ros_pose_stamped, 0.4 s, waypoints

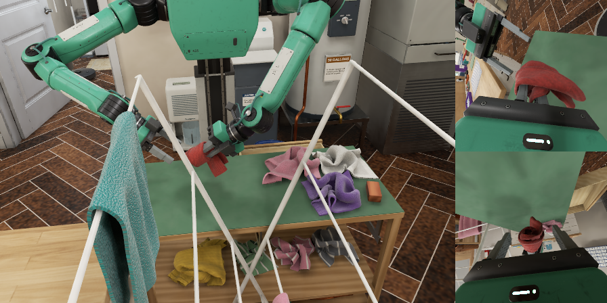R 539 -172 956, 16 75 -64, -98 22 1, 90. L 573 -88 953, -17 -78 -60, -24 62 -75, 13. Base. Camera 1498 -81 1531, -85 7 -53, 10 99 -4
right_pose: {position: {x: 0.5388, y: -0.1721, z: 0.9559}, orientation: {x: -0.565, y: 0.709, z: 0.265, w: 0.328}}
right_gripper: {position: 0.0897}
left_pose: {position: {x: 0.5727, y: -0.0881, z: 0.9531}, orientation: {x: 0.072, y: -0.891, z: 0.429, w: 0.131}}
left_gripper: {position: 0.0131}
base: {forward: 0.0000, left: 0.0000, turn_left: 0.000}

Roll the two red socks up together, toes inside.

right_pose: {position: {x: 0.5387, y: -0.1718, z: 0.9561}, orientation: {x: -0.564, y: 0.709, z: 0.266, w: 0.328}}
left_pose: {position: {x: 0.5724, y: -0.0879, z: 0.9533}, orientation: {x: 0.072, y: -0.891, z: 0.429, w: 0.131}}
left_gripper: {position: 0.0132}
